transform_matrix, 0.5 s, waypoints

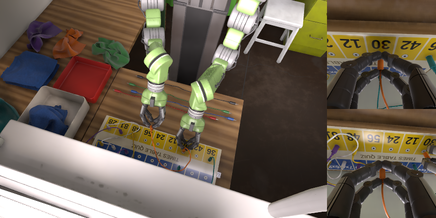R 567 -37 162, 47 5 -88, -10 99 0, 0, tips 18 -5 147, 18 7 147, -18 11 147, -18 -7 147. L 585 115 79, 51 0 -86, 0 100 0, 0, tips 18 6 147, 18 -6 147, -18 -11 147, -18 7 147. Base. Camera 911 99 942, -46 -13 -88, -30 95 2
right matrix: -0.877 -0.103 0.469 0.567 -0.090 0.995 0.050 -0.037 -0.472 0.002 -0.882 0.162; gripper: 0.000; thumb: 0.018 -0.005 0.147; index: 0.018 0.007 0.147; middle: -0.018 0.011 0.147; ring: -0.018 -0.007 0.147
left matrix: -0.858 -0.001 0.514 0.585 -0.003 1.000 -0.003 0.115 -0.514 -0.004 -0.858 0.079; gripper: 0.000; thumb: 0.018 0.006 0.147; index: 0.018 -0.006 0.147; middle: -0.018 -0.011 0.147; ring: -0.018 0.007 0.147
base: 0.000 0.000 0.000

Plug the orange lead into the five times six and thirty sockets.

right matrix: -0.877 -0.103 0.469 0.567 -0.090 0.995 0.050 -0.037 -0.471 0.002 -0.882 0.162; thumb: 0.018 0.000 0.145; index: 0.018 0.000 0.144; middle: -0.018 0.003 0.144; ring: -0.018 -0.001 0.144
left matrix: -0.860 -0.001 0.510 0.584 -0.003 1.000 -0.003 0.115 -0.510 -0.004 -0.860 0.072; thumb: 0.018 0.001 0.145; index: 0.018 0.001 0.144; middle: -0.018 -0.003 0.144; ring: -0.018 0.001 0.144
